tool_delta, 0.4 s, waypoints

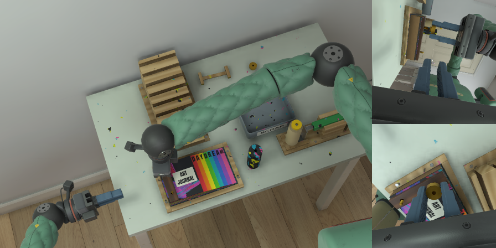R -123 1630 590, 0 100 0, -4 0 100, 23. L -252 1625 510, 94 0 33, 0 -100 0, 12. Base. Camera 1708, -3 91 41, 100 4 0

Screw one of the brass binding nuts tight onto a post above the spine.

R500500512500500503477 L500500500 B500500500
